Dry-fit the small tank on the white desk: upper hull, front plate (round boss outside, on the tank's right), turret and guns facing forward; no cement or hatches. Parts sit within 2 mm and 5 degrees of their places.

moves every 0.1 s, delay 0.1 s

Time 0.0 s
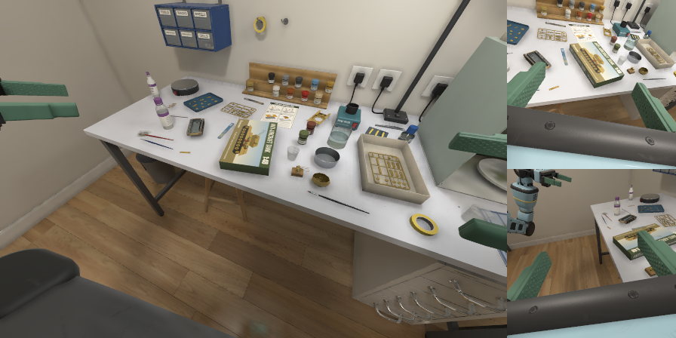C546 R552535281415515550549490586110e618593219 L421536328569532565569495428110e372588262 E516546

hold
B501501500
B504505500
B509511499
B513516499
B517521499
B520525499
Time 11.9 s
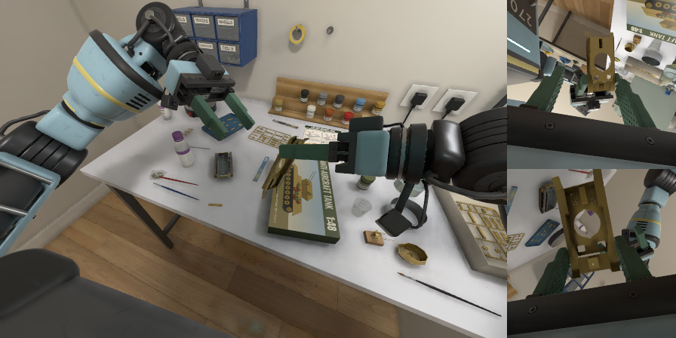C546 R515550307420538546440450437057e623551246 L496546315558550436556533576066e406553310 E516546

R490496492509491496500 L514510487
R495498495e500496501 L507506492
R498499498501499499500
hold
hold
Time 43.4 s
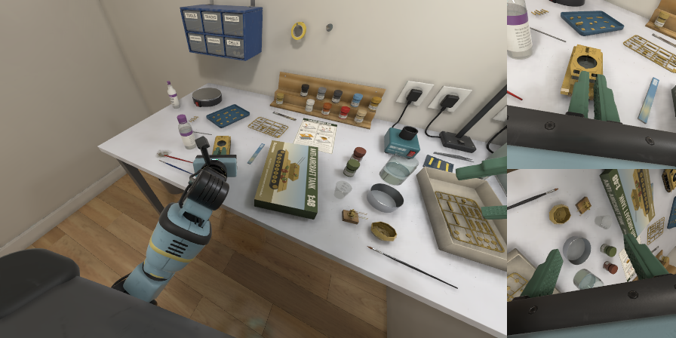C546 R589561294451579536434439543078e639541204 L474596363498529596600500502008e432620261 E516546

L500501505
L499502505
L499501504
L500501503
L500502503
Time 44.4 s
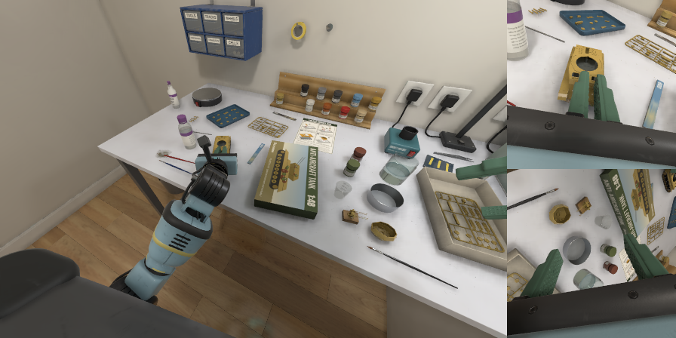C546 R589561294451579536434439543078e639541204 L474598366498529596600500502008e432619263 E516546

L500501500
hold
hold
L500501500
hold
L500501500
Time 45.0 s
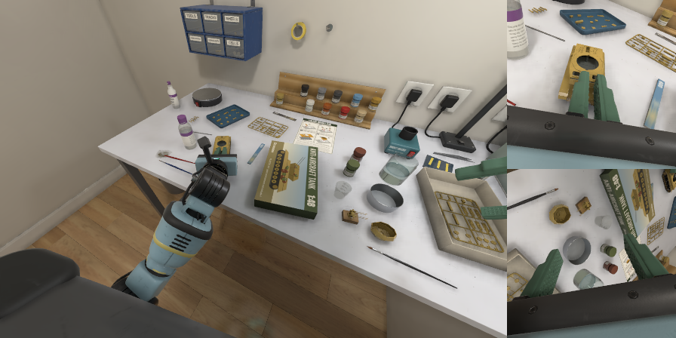C546 R589561294451579536434439543078e639541204 L474598366498529596600500502008e432619262 E516546

hold
L500501500
hold
L500501500
hold
L500502500
L500500500
hold
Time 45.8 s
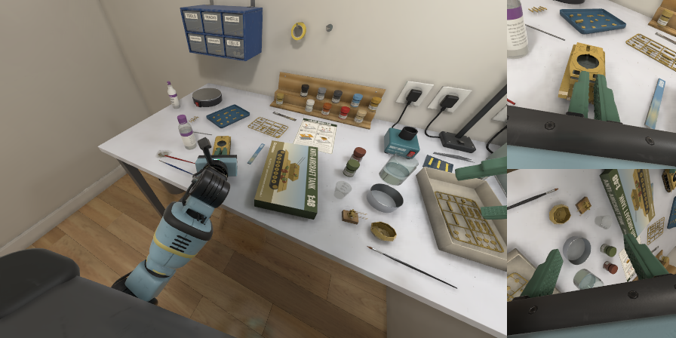C546 R589561294451579536434439543078e639541204 L474599366498529596600500502008e432620262 E516546

hold
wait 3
L500499501
L500499502
L500499502
L500499502
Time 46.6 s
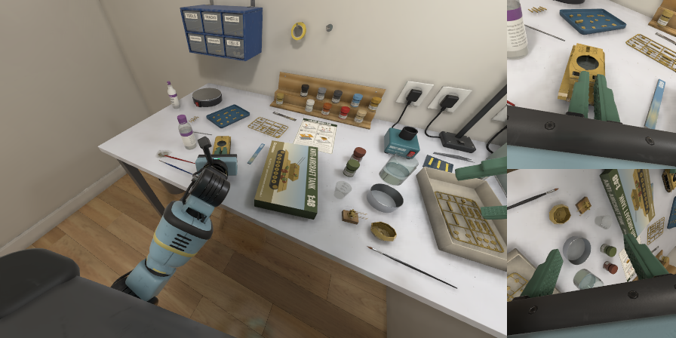C546 R589561294451579536434439543078e639541204 L474599367498529596600500502008e432619262 E516546

L500500502
L500500502
hold
L500500501
hold
hold
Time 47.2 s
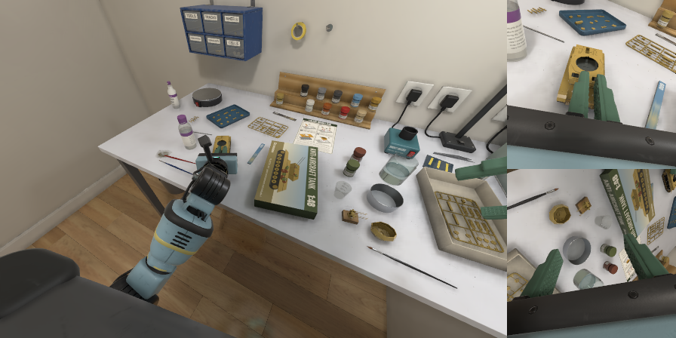C546 R589561294451579536434439543078e639541204 L474598368498529596600500502008e432619263 E516546

hold
L500500500501500500503
hold
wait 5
L500500499
hold
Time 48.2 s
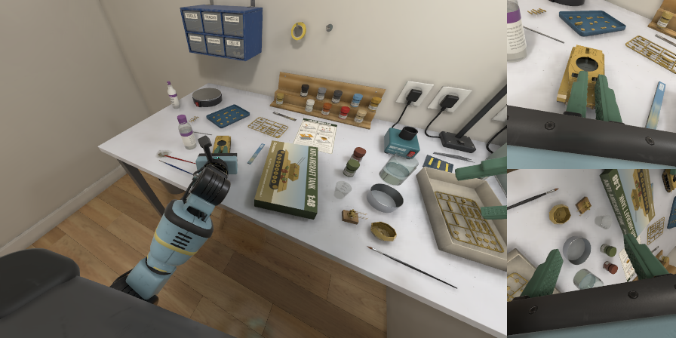C546 R589561294451579536434439543078e639541204 L474598368498528596600500502011e432619263 E516546

L500500499
L500500499
L500499498
L501498495
L501496491
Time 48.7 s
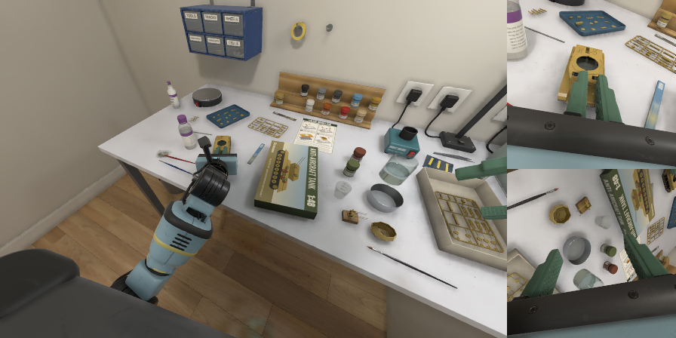C546 R589561294451579536434439543078e639541204 L474598367498528596600500502011e432619263 E516546

L500491486
L500485484
L501484484499500500500
L501487487
L500493493
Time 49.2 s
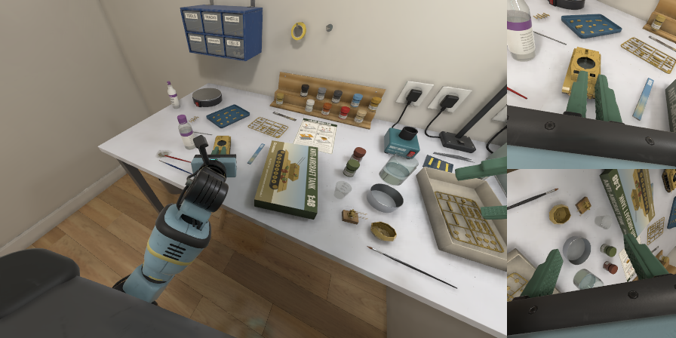C546 R589561294451579536434439543078e639541204 L475592359498529596600500502011e432620261 E516546

L500497498
hold
hold
L500488500
L500474500
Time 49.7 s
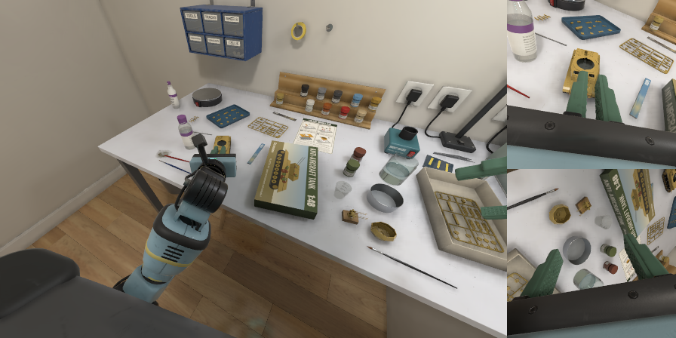C546 R589561294451579536434439543078e639541204 L475590358498529596600500502011e433620261 E516546

L497462497497499499500e516490523
L495457493494499499500e515484533
L494459490493498499500e509479539
L493467490492497499500e510479534
L494477493493498499500e512483524
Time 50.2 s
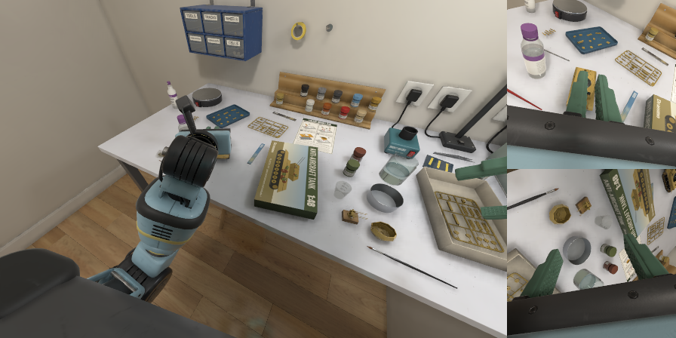C546 R589561294451579536434439543078e639541204 L472570355496537593600499504011e438613275 E516546

L496485495495499500500e510489515
L498493497
hold
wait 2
B501502501
B502505503
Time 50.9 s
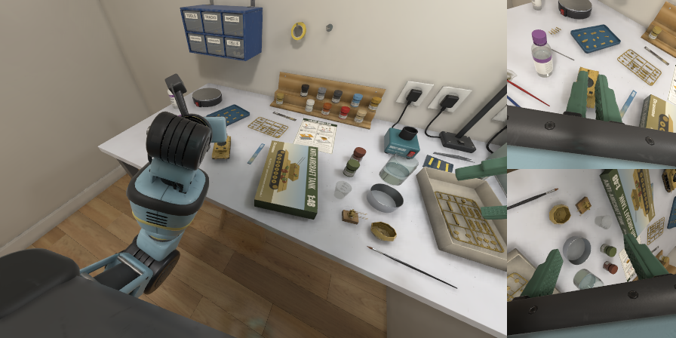C546 R589561294451579536434439543078e639541204 L471564353495542590600499506011e442608282 E516546

B503509506
L499500501 B505514509
B506517511
B507520512
B508524514
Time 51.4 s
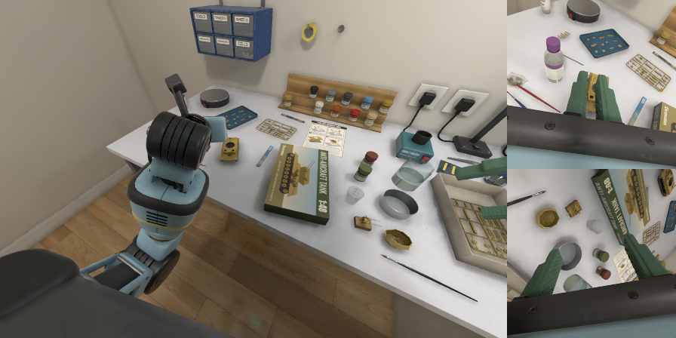C546 R589561294451579536434439543078e639541204 L471564353495542590600499506011e442608283 E516546

B509527517
B510529519
B511531520
B512534521
B512536522
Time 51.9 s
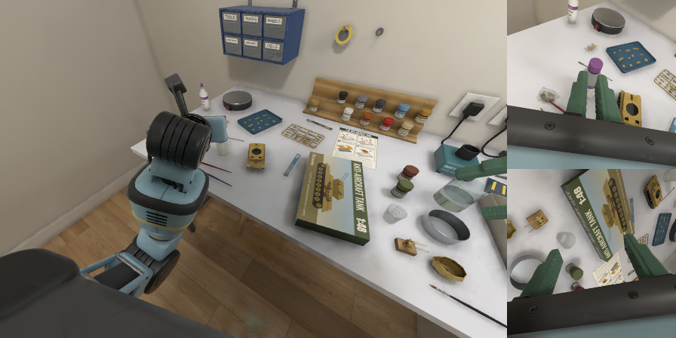C546 R589561294451579536434439543078e639541205 L471564353495542590600499506011e442608283 E516546

B513537523
B513537523
B513538523
B513539524
B513538524
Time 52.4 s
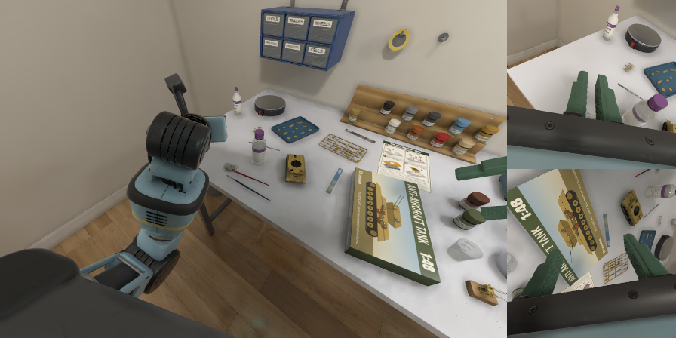C546 R589561294451579536434439543078e639541204 L471564353495542590600499506011e442608283 E516546

B513537524
B512536523
B512535522
B511533520
B511531519
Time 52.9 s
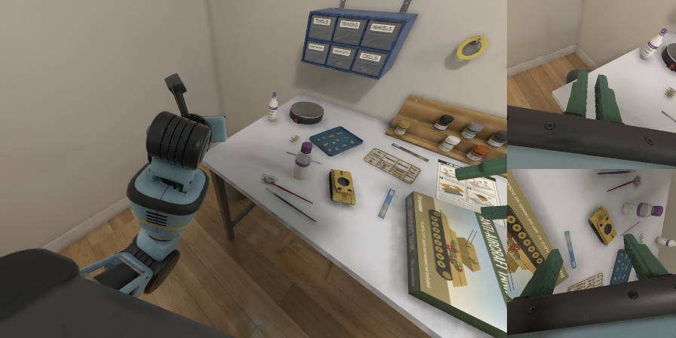C546 R589561294451579536434439543078e640541204 L471564353495543590600499506011e442608283 E516546

B510529518
B509526516
B508522514
B507519512
B505516510
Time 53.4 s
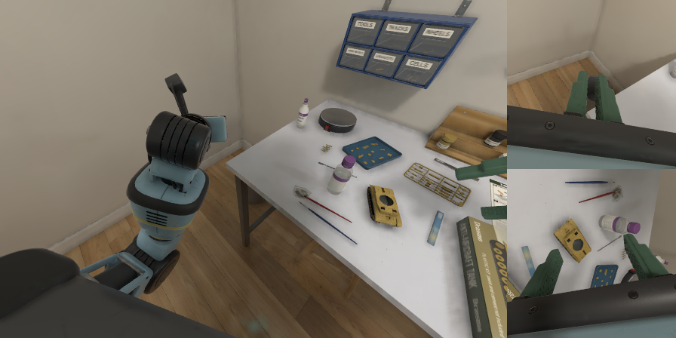C546 R589561294451579536434439543078e640541204 L471564353495542590600499506011e443608282 E516546

B504512507
B503508505
B502504503
hold
hold
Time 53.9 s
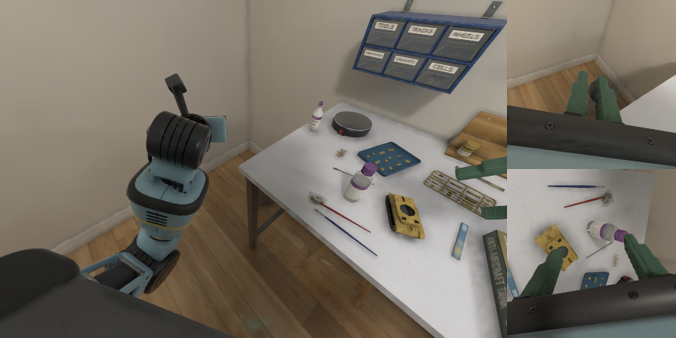C546 R589561294451579536434439543078e640541204 L471564353495542590600499506011e442608282 E516546

hold
hold
hold
E493499
E471495
E440489
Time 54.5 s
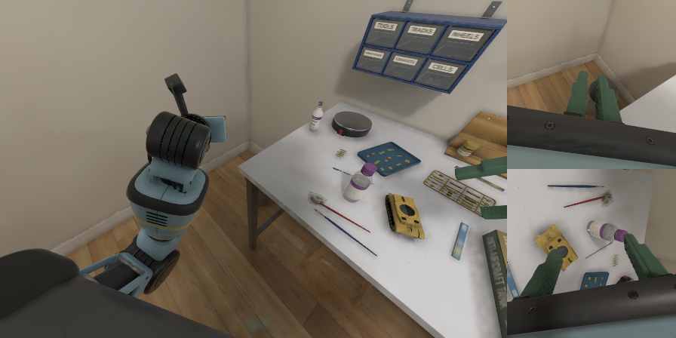C546 R589561294451579536433439543078e640541205 L470564353495542590600499506011e442608282 E516546

E407482
E380477
E363474
E359474
E370476
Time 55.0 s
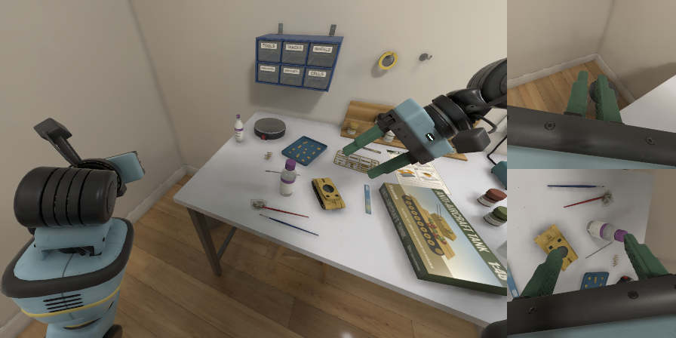C540 R549563328440579508421439506078e635543273 L416566323453542577585499553011e425609248 E487541

E393480
E426486
hold
hold
hold
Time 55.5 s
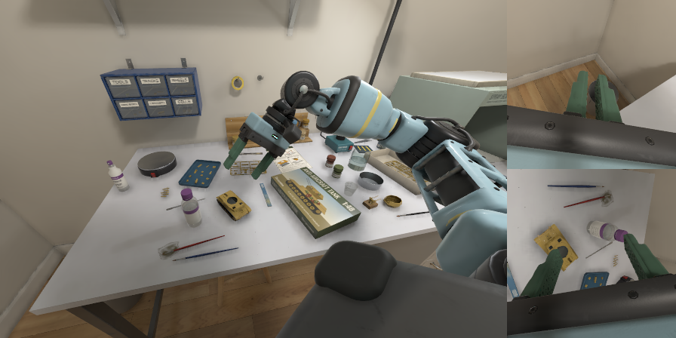C534 R491565338444579476429439465078e593545336 L380568265419542541545499589011e427612205 E456535

hold
hold
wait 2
R506502502497507497500
R514504503494515494500
R521505505492522491500
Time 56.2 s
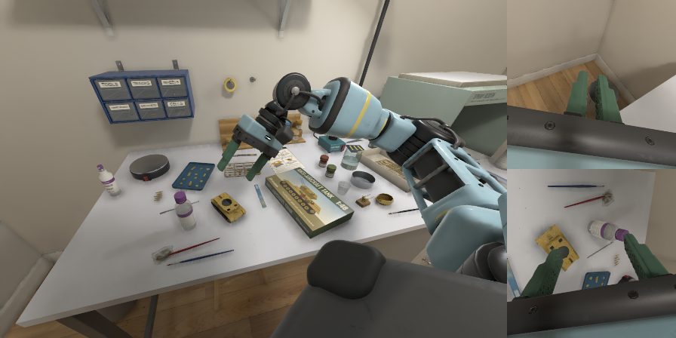C534 R490565338445580476427440467078e592545337 L380568263419542540544499590011e427612204 E455535

R525506506490527489500
R526507506489529488500
R526507505489530489500
R527507506490531489500
R527507506490530490500
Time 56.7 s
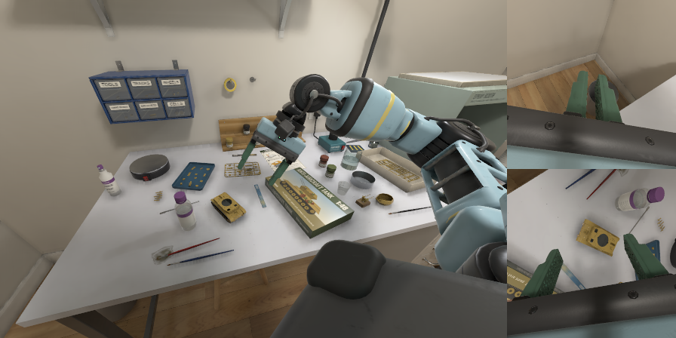C534 R503569341452587487413455519078e601544332 L380568263419542540544499590011e427612204 E455535

R526507506491530491500
R526507506492531491500
R527506506492532492500
R527506506493532494500
R527506506494533494500
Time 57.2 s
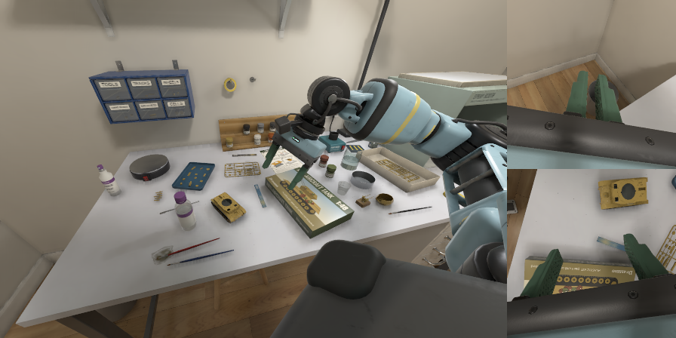C534 R518572344463593497434476572078e609543326 L380568263419542540544499590011e427612204 E455535

R526507505494532494500
R526507506495532494500
R527506506495533494500
R527506505496533495500e510500490
R527506505496533495500e509501490
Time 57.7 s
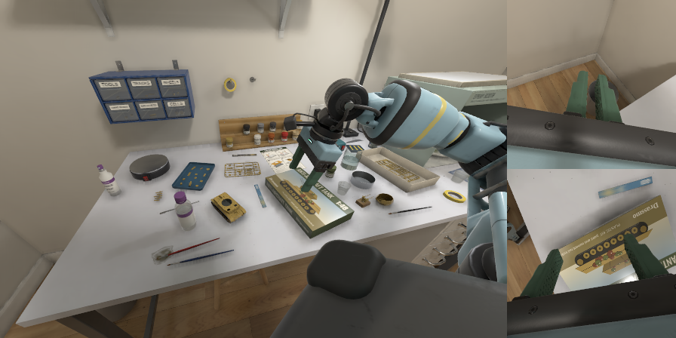C534 R533576347475597507488490599078e617542320 L380568263419542540544499590011e427612204 E455535

R526506506497533496500e509501490
R527507505497533496500
R527506505498533496500
R527506505499533496500
R527506505500533497500
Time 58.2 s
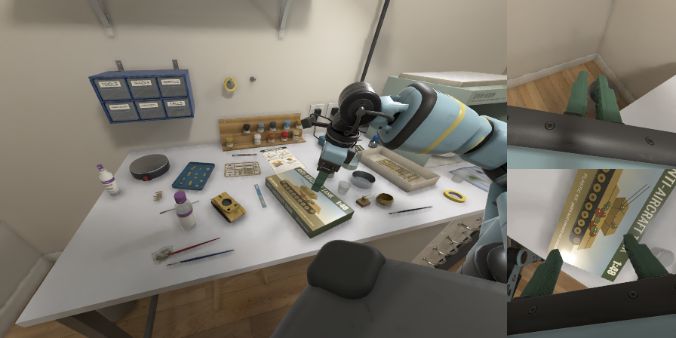C534 R547579350490599513548493588078e622541313 L380568263419542540544499590011e427612204 E455535

R526506505501534497500
R526505504501534497500e507500491
R527506504502533497500
R527506505503533497500
R527506504503533497500
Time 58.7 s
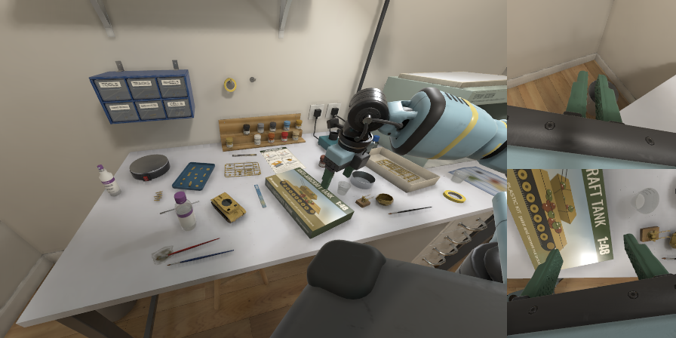C534 R562583352505599516590488542078e626540308 L380568263419542540544499590011e427612204 E455535

R526505504503533498500
R527505504503534498500e504499493
R527505504504533497500e504502494
R526505504505533497500
R526505504507533497500
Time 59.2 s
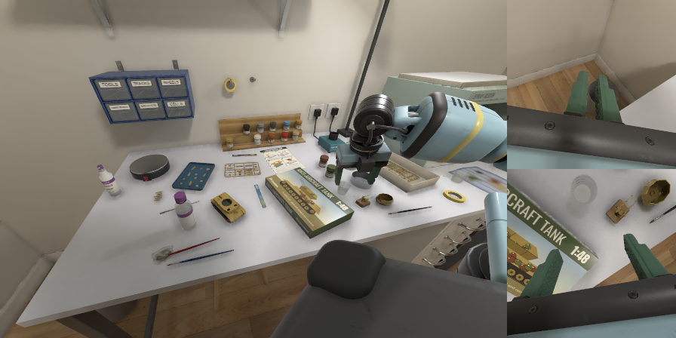C534 R577585355520597515596483479078e629539303 L380568263419542540544499590011e427612204 E455535

R527506504508532497500
R526506504509532497500
R526505504509532496500e503499495
R526504504510531496500e502500496
R525505504510531497500e502498496
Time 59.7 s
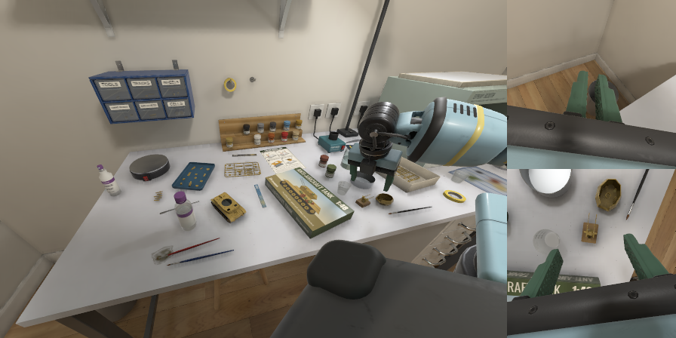C534 R592588357535593512564486425078e630537300 L380568263419542540544499590011e427612204 E455535

R524505503510529497500e501494497
R521504503509525497500e500492498
R515503502506518497500
R509502501504511498500
R504501501502506499500
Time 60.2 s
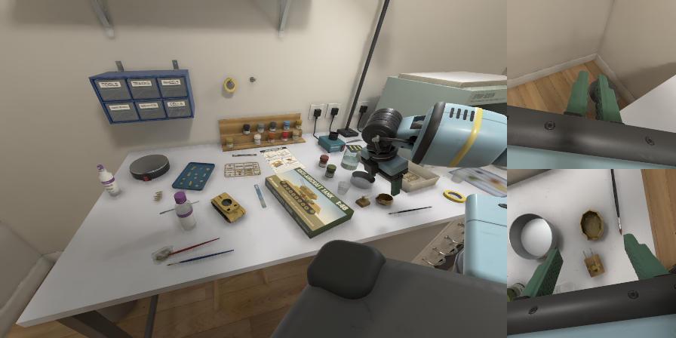C534 R603591358545589508520498402078e631535299 L380568263419542540544499590011e427612204 E455535

hold
R500500500
hold
R501501500500499500482
R506509501
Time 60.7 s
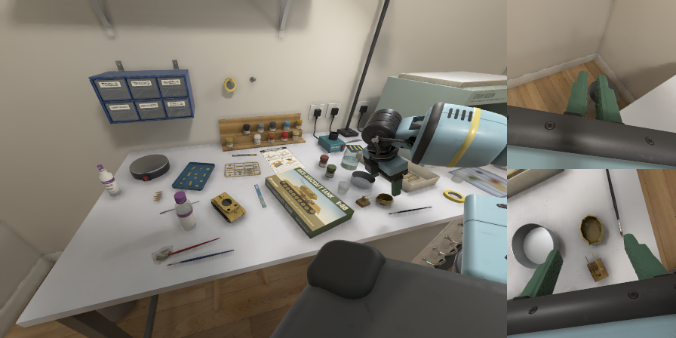C534 R604591359547588507515500401078e631535299 L380568263419542540544499590011e427612204 E455535

R512518501
R515522502500499500500
R515522503
R513519502
R510515502
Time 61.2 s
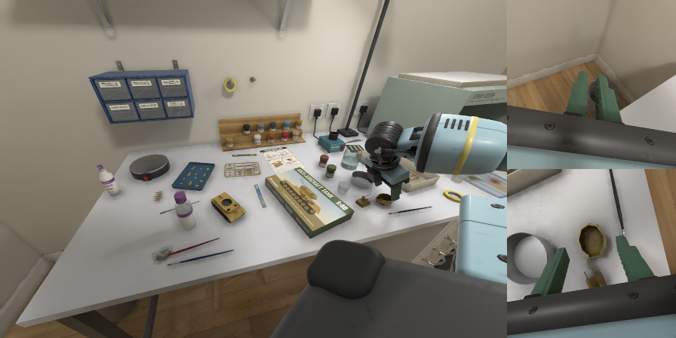C534 R610600359546588507516500401060e631534297 L380568263419542540544499590011e427612204 E455535

R507513501501499501500
R506512501e502504497
R506511501500500500500
R505510502
R503506501
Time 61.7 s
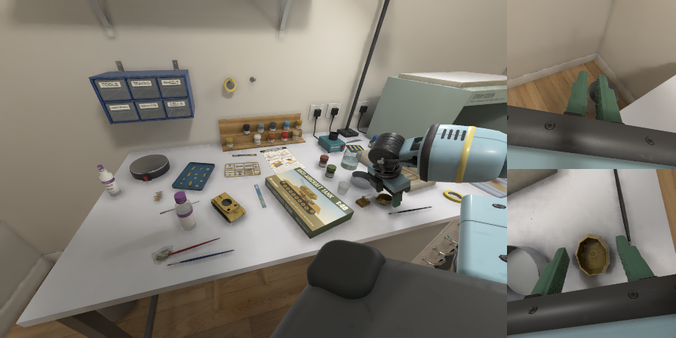C534 R615607360546588508517500401060e632535296 L380568263419542540544499590011e427612204 E455535

hold
hold
R500500499500500500480
hold
R500500500
